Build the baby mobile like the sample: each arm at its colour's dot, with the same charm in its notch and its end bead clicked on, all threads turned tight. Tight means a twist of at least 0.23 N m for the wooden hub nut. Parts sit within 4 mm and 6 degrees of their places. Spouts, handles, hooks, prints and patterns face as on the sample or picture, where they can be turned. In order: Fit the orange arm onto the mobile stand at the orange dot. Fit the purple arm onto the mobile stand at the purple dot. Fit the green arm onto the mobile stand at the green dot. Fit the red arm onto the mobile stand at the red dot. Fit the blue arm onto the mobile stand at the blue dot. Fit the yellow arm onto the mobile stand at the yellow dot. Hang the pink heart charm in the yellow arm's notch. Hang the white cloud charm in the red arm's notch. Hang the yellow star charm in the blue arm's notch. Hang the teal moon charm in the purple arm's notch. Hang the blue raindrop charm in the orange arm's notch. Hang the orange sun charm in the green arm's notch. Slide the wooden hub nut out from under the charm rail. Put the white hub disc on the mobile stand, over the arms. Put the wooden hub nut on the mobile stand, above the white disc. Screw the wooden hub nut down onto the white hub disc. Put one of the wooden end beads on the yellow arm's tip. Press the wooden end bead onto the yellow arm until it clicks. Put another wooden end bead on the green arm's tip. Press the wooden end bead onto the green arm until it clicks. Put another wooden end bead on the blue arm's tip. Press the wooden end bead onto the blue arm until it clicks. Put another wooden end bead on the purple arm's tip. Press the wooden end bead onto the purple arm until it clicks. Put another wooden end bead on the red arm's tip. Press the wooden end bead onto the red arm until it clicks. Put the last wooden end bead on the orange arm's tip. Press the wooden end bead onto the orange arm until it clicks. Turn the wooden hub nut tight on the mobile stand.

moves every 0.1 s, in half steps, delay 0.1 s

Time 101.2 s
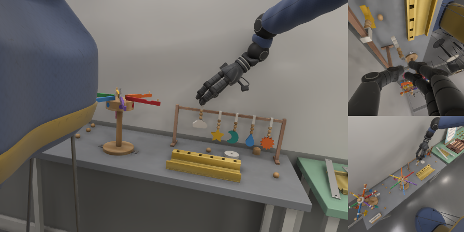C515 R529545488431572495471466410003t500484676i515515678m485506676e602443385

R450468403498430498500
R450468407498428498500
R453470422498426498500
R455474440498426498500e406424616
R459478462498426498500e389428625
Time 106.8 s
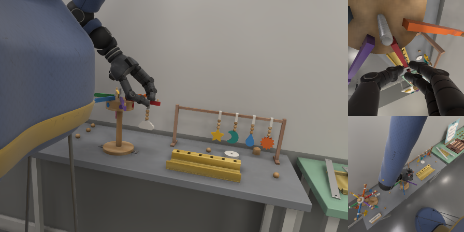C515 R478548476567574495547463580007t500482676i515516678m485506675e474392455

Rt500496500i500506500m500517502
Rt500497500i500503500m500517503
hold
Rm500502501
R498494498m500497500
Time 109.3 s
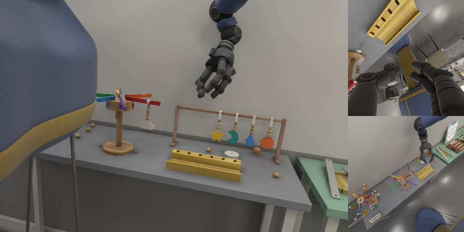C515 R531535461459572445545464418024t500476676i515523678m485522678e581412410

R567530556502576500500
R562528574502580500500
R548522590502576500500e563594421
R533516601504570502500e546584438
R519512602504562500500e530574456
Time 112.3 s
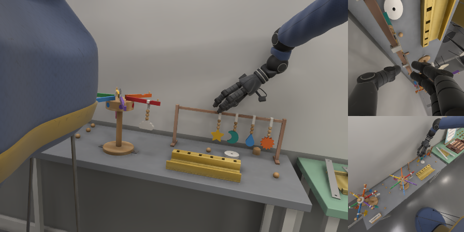C515 R551556500431572509453465419021t500477676i515521678m485521678e602450385

R496502498t500504500i500496500m500496500
Rt500504500i500496500m500496500
Rt500504500i500496500m500496500
Rt500504500i500496500m500496500
Rt500499500i500501500m500496500
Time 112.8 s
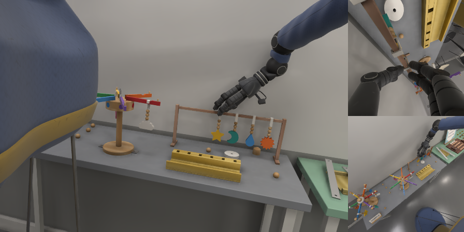C515 R551558500431572509453465419010t500483676i515516678m485515678e602451385

Ri500501500m500496500
Rm500496500
Rm500496500
Rm500496500
R498494498t500503499i500497499m500499499
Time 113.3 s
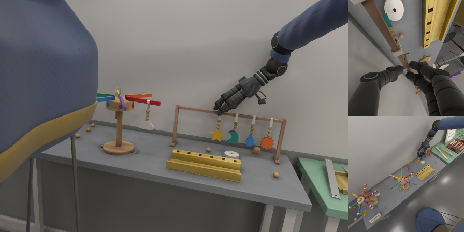C515 R551558500431572509453465419009t500482676i515517678m485509678e602451385

R498492498t500503500i500496500m500498500
R498488498t500504500i500495500
R496484498t500501499i500498499m500499500
R496482496t500504498i500496498m500498499
R495482492t500506497i500494497m500496498
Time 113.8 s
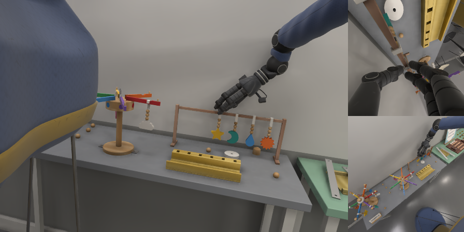C515 R551555500431572509453465419005t500483676i515515679m485507678e603450384

R493480485
R492478481t500506498m500496499
R484474473500498500500m500498499
R475470464500496500500i500493497
R458472452500490500500e508486481
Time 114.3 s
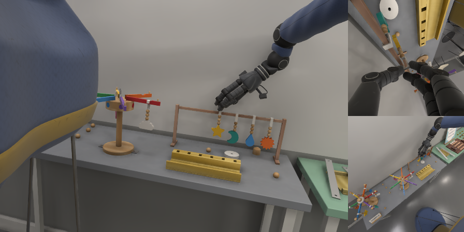C515 R549551496431572509453465419001t500485676i515516678m485503676e604448380

R443476441500484500500e505482484
R428480432498480500500
R418482427498476500500
R414486424500476500500
R414486424500476500500
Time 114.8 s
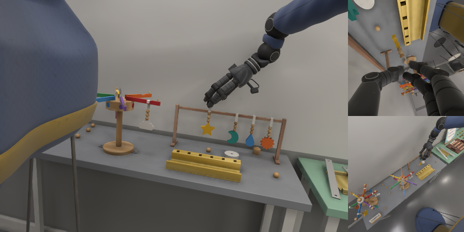C515 R534546480431572499465466413001t500485676i515516678m485502675e607444374

R414486422498474500500e499488506
R412484422498474500500e497484510
R412484424500474500500
R412486424500476500500
R412484424498476500500
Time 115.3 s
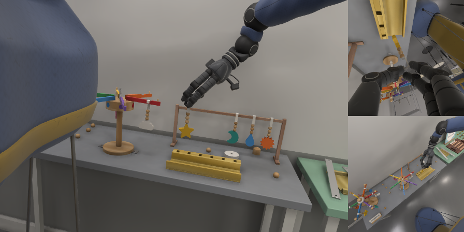C515 R510542458434573483487466407001t500485676i515516678m485502675e607441373

R412486424498476500500
R412486426500474500500e489490529
R410486428500474500500e483490539
R407486442498474500500e479488556
R401488459498476500500e465492575
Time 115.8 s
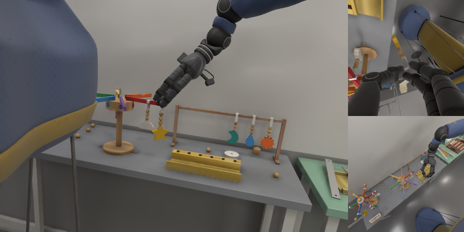C515 R489539440439574470505466406001t500485676i515516678m485502675e604440379

R399490489500476500500e452492596
R398492515500476500500e438490613
R400492542500476500500
R404492560500476500500
R408494568500474500500e403518624
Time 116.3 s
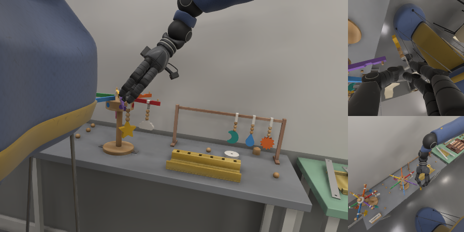C515 R464538439448574457526466410001t500485676i515516678m485502675e589437407

R412494569502474500500e404534612
R418494563502476500500
R427496556502480500500
R442498543502486498500
R459504531502490498500
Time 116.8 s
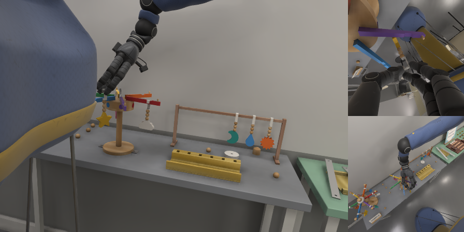C515 R441537457459574446546466418001t500485676i515516678m485502675e559438439

R479504516
R489506507
R496506504
R496504502
hold
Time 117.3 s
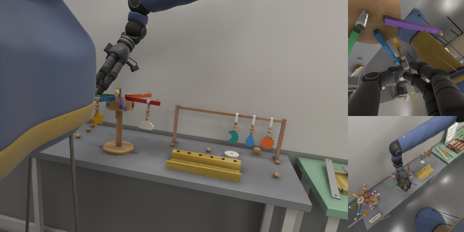C515 R437538461462575445549466420001t500485676i515516678m485502675e554438442

hold
hold
hold
hold
R496502500
R492506501498502498500
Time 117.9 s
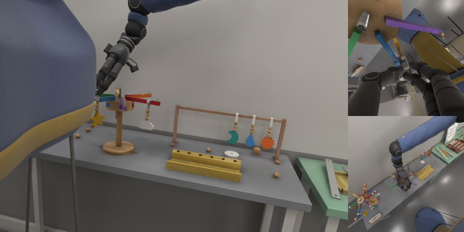C515 R437539461461575446549466419001t500485676i515516678m485502675e554438442

R490510505
R487514509498502498500
R485516511498502498500
R485516511498502498500
R487512509
